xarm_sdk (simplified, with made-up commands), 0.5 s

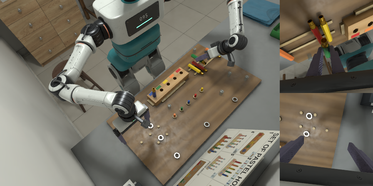R 494 -358 174, 0 0 -100, 6 -100 0, 128. L 371 190 104, -60 -13 -79, -10 -96 24, 19. Base. Camera 809 -448 970, -48 24 -84, 62 77 -14
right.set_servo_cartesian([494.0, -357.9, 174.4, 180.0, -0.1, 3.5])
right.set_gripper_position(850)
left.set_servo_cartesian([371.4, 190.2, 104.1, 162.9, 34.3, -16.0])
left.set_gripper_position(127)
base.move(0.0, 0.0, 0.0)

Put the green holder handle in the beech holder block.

right.set_servo_cartesian([494.3, -357.9, 174.6, 180.0, -0.1, 3.5])
left.set_servo_cartesian([364.7, 45.6, 135.2, 149.5, -10.7, -47.8])
left.set_gripper_position(1)
